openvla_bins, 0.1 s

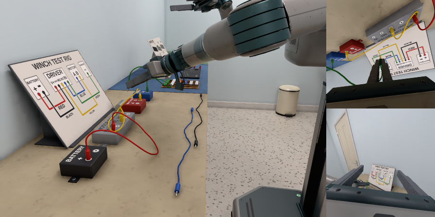R 78 -479 1163, -87 23 -45, -46 -3 89, 128. L -120 -92 962, -78 31 54, -51 16 -84, 10. Camera 1187, 0 -95 -32

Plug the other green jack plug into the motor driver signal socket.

128 128 128 128 128 128 255 128 140 132 127 132 120 0
